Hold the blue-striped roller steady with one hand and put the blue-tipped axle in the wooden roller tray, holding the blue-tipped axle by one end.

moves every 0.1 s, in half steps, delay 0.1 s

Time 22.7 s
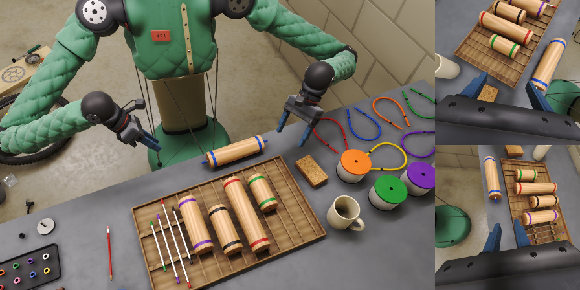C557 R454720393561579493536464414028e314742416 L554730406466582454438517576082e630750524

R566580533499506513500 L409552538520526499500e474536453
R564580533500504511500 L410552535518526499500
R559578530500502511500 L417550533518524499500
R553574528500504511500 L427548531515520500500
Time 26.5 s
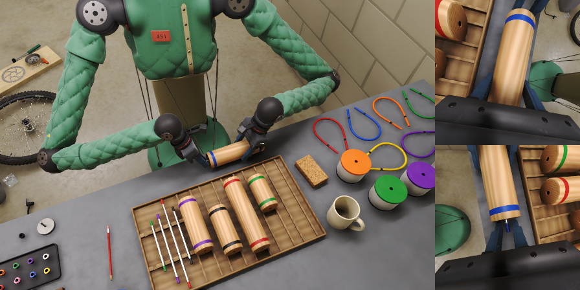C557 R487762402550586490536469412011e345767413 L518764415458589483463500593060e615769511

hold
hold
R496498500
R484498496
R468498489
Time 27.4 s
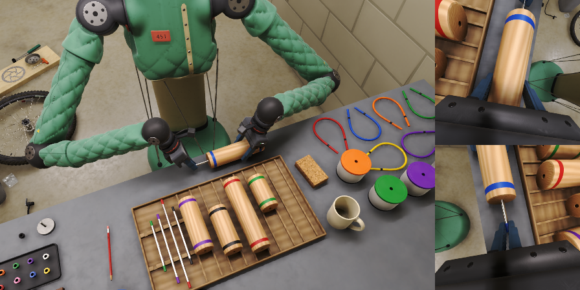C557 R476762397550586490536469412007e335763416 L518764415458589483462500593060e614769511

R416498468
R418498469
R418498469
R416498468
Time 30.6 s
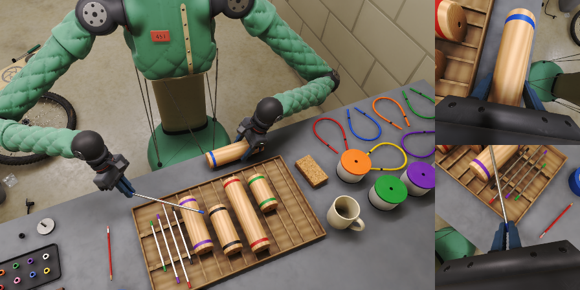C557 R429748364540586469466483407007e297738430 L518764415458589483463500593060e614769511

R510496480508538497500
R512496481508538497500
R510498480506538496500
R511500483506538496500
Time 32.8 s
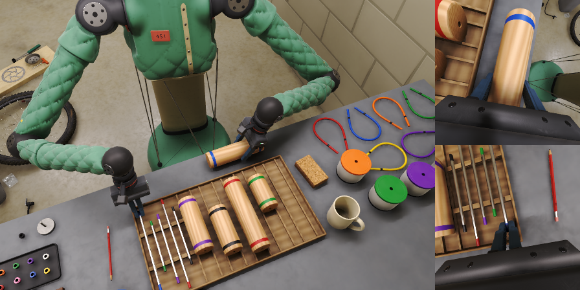C557 R435760352516591461407500463007e320756422 L518764415458589483463500593060e615769511

hold
hold
R499508502
R497516501
R497518501
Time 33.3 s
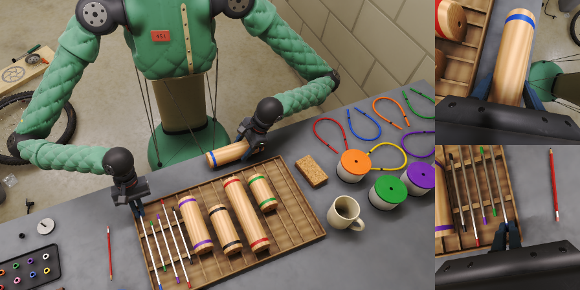C557 R435762352516591461407500463007e320757422 L518764415458589484463499593060e615769511

R497510501497500501500
R499508502
R499508502
hold
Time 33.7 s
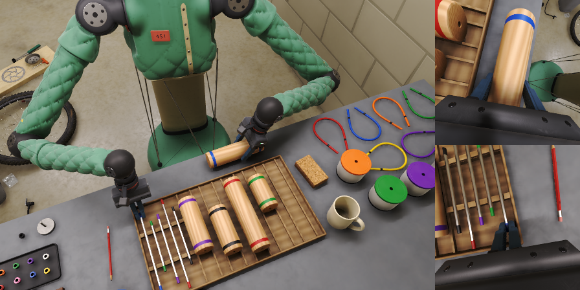C557 R435765352515591460407499463007e319758423 L518764415458589483463500593060e615769511

R499500502
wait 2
R499496502500500500510 L499498502500500500522
R499496502500500500506
hold
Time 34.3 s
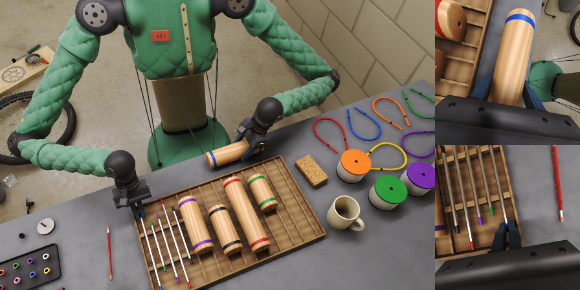C557 R435765352515591461407499463007e319758423 L518764415458589484463499593068e615769511

R499498502
R498486504 L503486503
R498466510 L509466506
R498444514500500500527 L512446507
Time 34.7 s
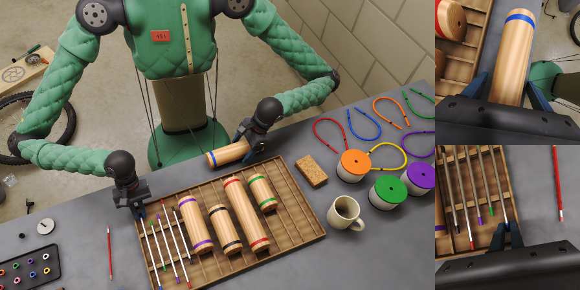C557 R435765352515591461407500463013e319758423 L518763415458589484463499593082e615768511

R498434516 L514436508
R495426517 L516426509e510480470
R494414521 L518414509
R492414519e493446465 L518416509e521460463
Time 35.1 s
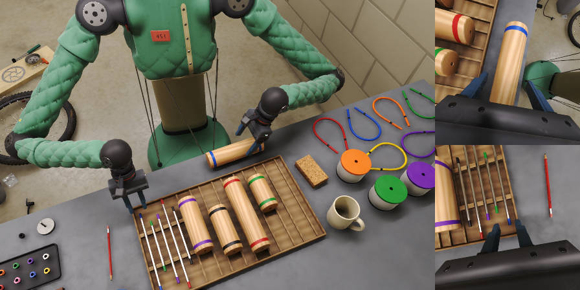C557 R434752355515591461407499463040e320754419 L521751416458589483463500593082e618764507

R494430515e488440467 L514430508e535442473
R494454510 L509454506e533446483
R497478507 L503478503
hold
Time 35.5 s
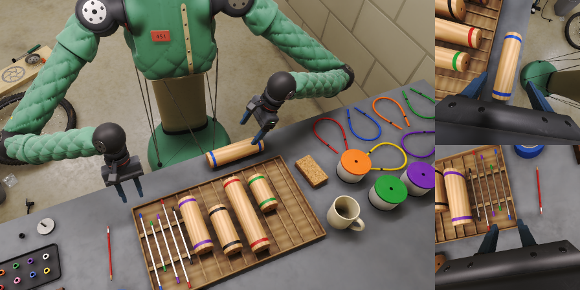C557 R433738358515591460407499463040e318744414 L524738418458589483462500593082e624753502

hold
hold
hold
hold
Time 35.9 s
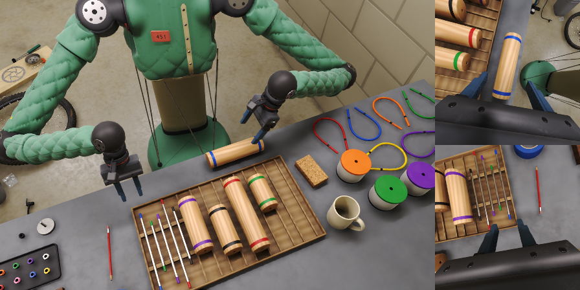C557 R433738358515591461407500463040e318744413 L524737418458589484463499593082e625752502

hold
hold
hold
hold
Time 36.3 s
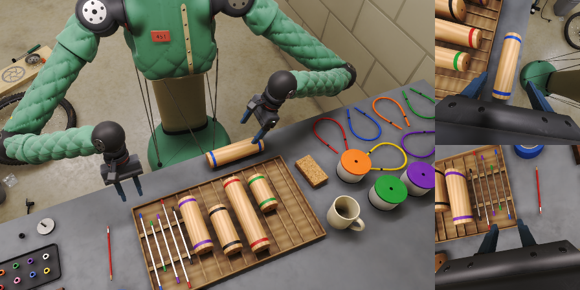C557 R433738358515591461407500463040e318744413 L524737418458589484463499593082e625753502

hold
hold
hold
hold
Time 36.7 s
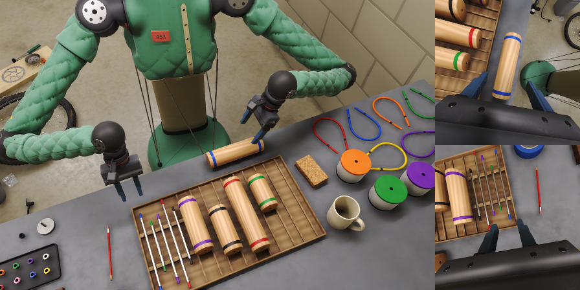C557 R433738358515591461407500463040e318744413 L524737418458589484463499593082e625753502

done
